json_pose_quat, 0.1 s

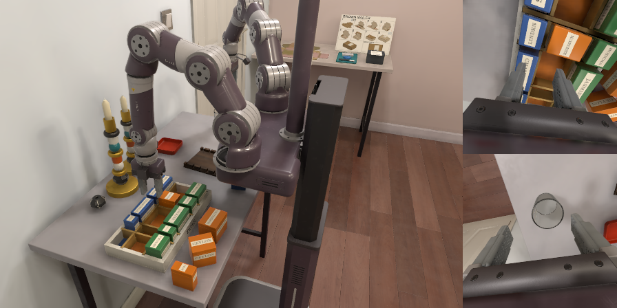R 354 -546 239, 0 0 -100, 0 100 0, 94. L 357 189 122, 0 0 -100, -99 -11 0, 45. Base. Camera -190 919 813, 29 -80 -53, -94 -35 1
{"right": {"position": [0.354, -0.546, 0.239], "rotation": [0.001, 0.000, -1.000, -0.001], "gripper": 0.094}, "left": {"position": [0.357, 0.189, 0.122], "rotation": [0.002, -0.743, 0.669, 0.001], "gripper": 0.045}, "base": [0.000, 0.000, 0.000]}

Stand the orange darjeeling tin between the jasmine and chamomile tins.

{"right": {"position": [0.355, -0.544, 0.239]}, "left": {"position": [0.358, 0.190, 0.121], "rotation": [0.001, -0.743, 0.669, 0.001]}, "base": [-0.009, -0.006, 0.000]}
